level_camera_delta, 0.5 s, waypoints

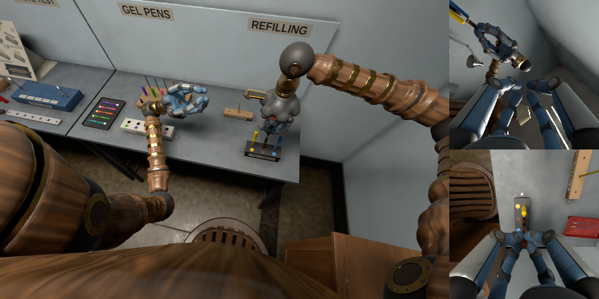R 177 570 411, 0 100 0, 84 0 54, 8, tips 0 -14 178, 14 0 179, 0 14 179, -13 0 179. L -85 480 489, 85 -50 -19, 22 1 97, 22, tips 0 21 179, 21 0 179, 0 -21 178, -20 0 179. Camera 772, 0 88 48, 100 0 0

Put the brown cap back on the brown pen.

R500517499500500500492t500522485i467501476m500468476r533500476 L500499500t500500500i501499501m500500500r500500500
